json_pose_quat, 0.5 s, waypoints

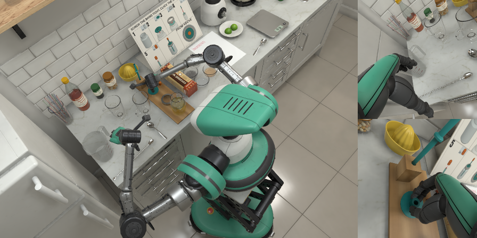R 637 -110 943, 1 0 -100, 79 -62 1, 13, tips 15 32 124, 24 59 125, 6 61 125, -9 40 61, -21 40 56. L 408 256 1137, 0 0 -100, -100 0 0, 96, tips 15 12 123, 21 -106 124, 4 -106 125, -12 -107 122, -28 -104 102. Base. Camera -217 461 2229, 40 -33 -85, -78 -62 -12
{"right": {"position": [0.637, -0.110, 0.943], "rotation": [0.004, 0.900, 0.437, 0.003], "gripper": 0.013, "thumb": [0.015, 0.032, 0.124], "index": [0.024, 0.059, 0.125], "middle": [0.006, 0.061, 0.125], "ring": [-0.009, 0.040, 0.061], "little": [-0.021, 0.040, 0.056]}, "left": {"position": [0.408, 0.256, 1.137], "rotation": [0.001, 0.707, -0.707, 0.000], "gripper": 0.096, "thumb": [0.015, 0.012, 0.123], "index": [0.021, -0.106, 0.124], "middle": [0.004, -0.106, 0.125], "ring": [-0.012, -0.107, 0.122], "little": [-0.028, -0.104, 0.102]}, "base": [0.000, 0.000, 0.000]}

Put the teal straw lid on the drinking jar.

{"right": {"position": [0.634, -0.111, 0.956], "gripper": 0.000, "thumb": [0.016, 0.045, 0.120], "index": [0.022, 0.051, 0.122], "middle": [0.006, 0.056, 0.123], "ring": [-0.009, 0.041, 0.058], "little": [-0.021, 0.040, 0.053]}, "left": {"position": [0.409, 0.256, 1.136]}}
